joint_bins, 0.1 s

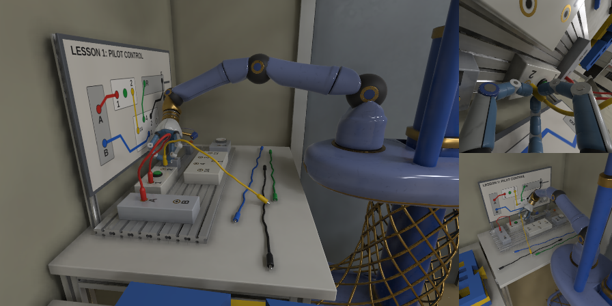R joints 10 72 10 43 34 78 -108, 680 99 87, -7 69 -72, 0 73 69, 12, tips 0 -14 132, 12 6 132, -12 7 132. Torso joints 537. Base. Camera 375 848 378, 12 -94 -32, -99 -12 -1

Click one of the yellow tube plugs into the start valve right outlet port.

127 131 128 123 128 129 129 0 128 128 128 128 128 128 128 128 128 128 128 128 128
